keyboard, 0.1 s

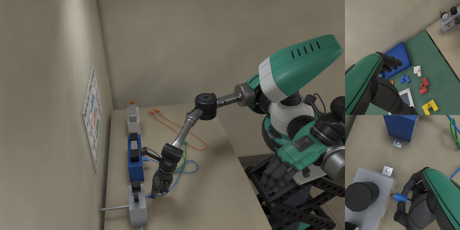R -104 898 796, -32 75 -58, -7 59 80, 3, tips 18 34 106, 18 59 108, 7 45 63, -10 43 57, -22 42 51. L 273 561 558, 0 100 0, 97 0 23, 96, tips 15 12 123, 21 -106 124, 4 -106 125, -13 -107 122, -28 -104 102. Base. Camera 939, -2 54 84, 100 3 0

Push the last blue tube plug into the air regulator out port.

R> a1 r1 x3
